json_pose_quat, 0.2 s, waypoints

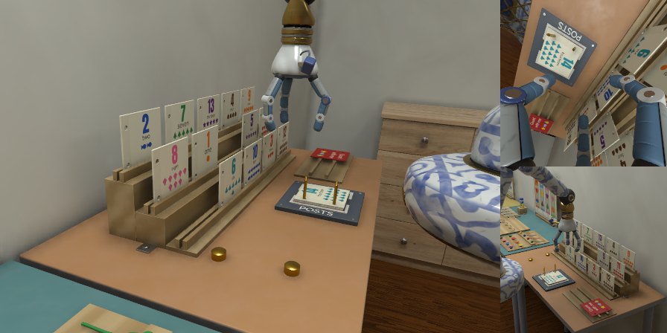R 459 1 164, -1 -1 -100, 100 0 -1, 90, tips 0 -55 147, 45 26 147, -45 26 147. Base. Camera 277 701 301, 34 -89 -31, -93 -37 5
{"arm": {"position": [0.459, 0.001, 0.164], "rotation": [0.001, -0.707, -0.707, 0.005], "gripper": 0.090, "thumb": [0.000, -0.055, 0.147], "index": [0.045, 0.026, 0.147], "middle": [-0.045, 0.026, 0.147]}, "base": [0.000, 0.000, 0.000]}

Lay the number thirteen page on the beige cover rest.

{"arm": {"position": [0.517, 0.002, 0.193], "gripper": 0.072, "thumb": [0.000, -0.048, 0.147], "index": [0.035, 0.020, 0.147], "middle": [-0.035, 0.020, 0.147]}}
